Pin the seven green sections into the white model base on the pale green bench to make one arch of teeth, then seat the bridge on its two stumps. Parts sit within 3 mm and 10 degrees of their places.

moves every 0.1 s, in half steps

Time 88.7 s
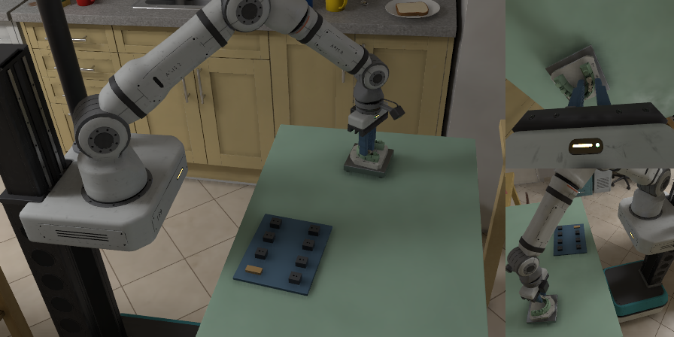C537 R558729564500600500431500428024e487614544

hold
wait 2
R500498500
R500484500
R498464501
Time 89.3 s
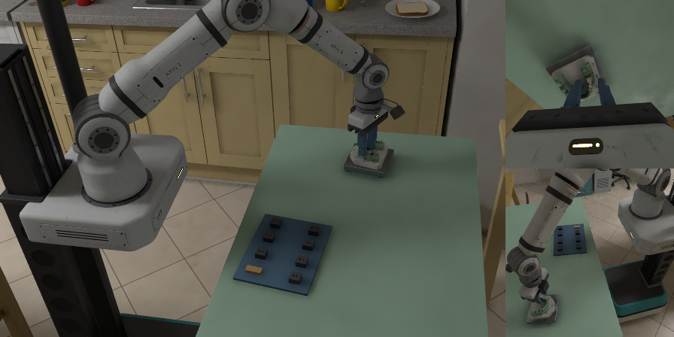C537 R558728564500600500431500428030e487614543

R495446498
R489434496
R481428494
R470428493
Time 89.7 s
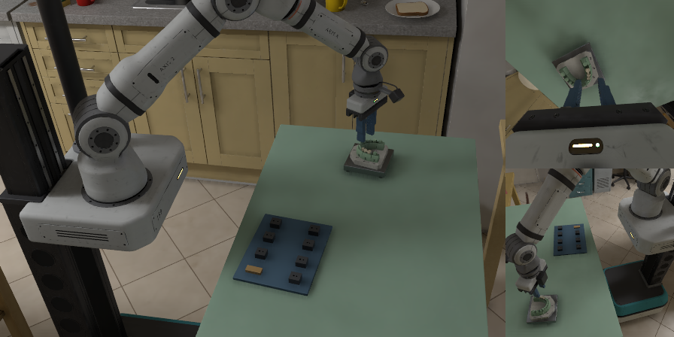C537 R556715564500600500431500428030e481606542

R464438491
R463450489
R469464491
R474476493
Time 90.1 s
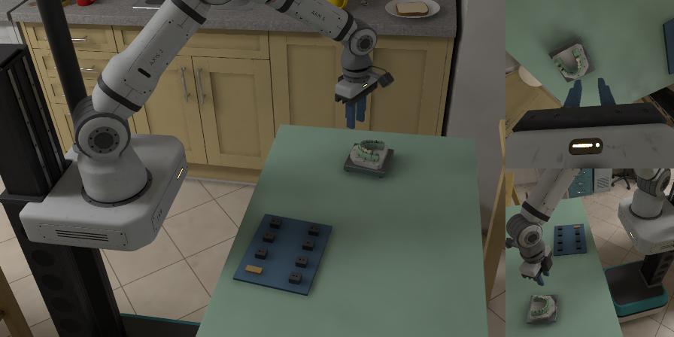C537 R549705561500600500431500428030e473596539

R485488496
R495496498
hold
hold
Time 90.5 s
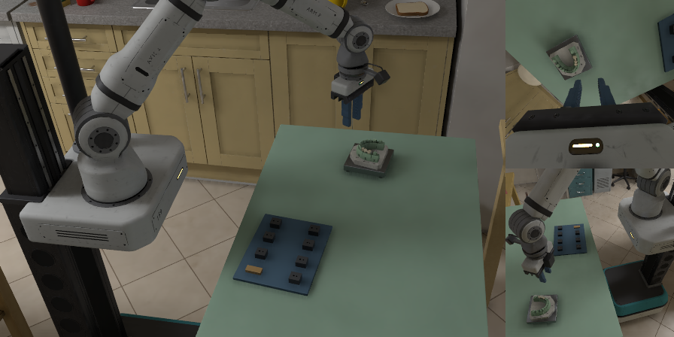C537 R547703561500600500431500428030e472595539

hold
hold
hold
hold
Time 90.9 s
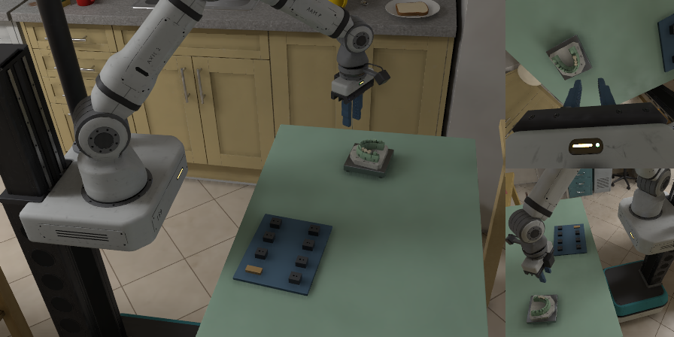C537 R548703561500600500431500428030e472595539

hold
hold
hold
hold
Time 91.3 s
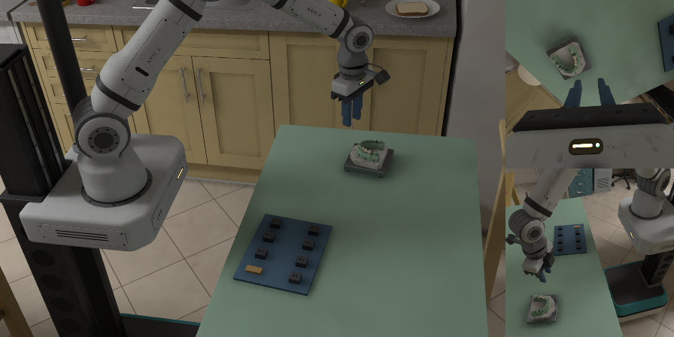C537 R548703561500600500431500428030e472595539

done
